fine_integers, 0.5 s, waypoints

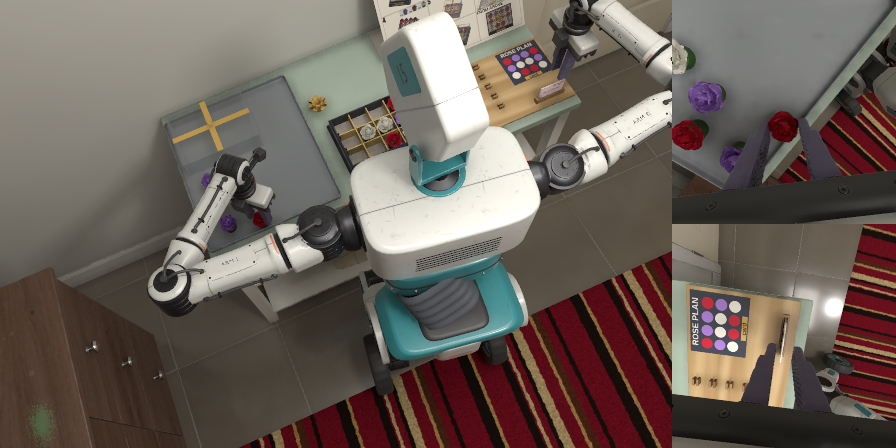R 413 -447 127, 0 0 -100, -99 -15 0, 22. L 273 395 51, 0 -1 -100, -59 -81 1, 40. Base. Camera -426 207 1461, 40 0 -92, -24 -96 -11
41263,-44729,12713,-23799,20436,25,2226,27277,39514,5099,29828,-9648,48,3972,0,0,0

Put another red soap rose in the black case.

41262,-44729,12714,-23799,20436,25,2226,27697,38169,10418,29910,-9674,24,3566,-1,0,-1
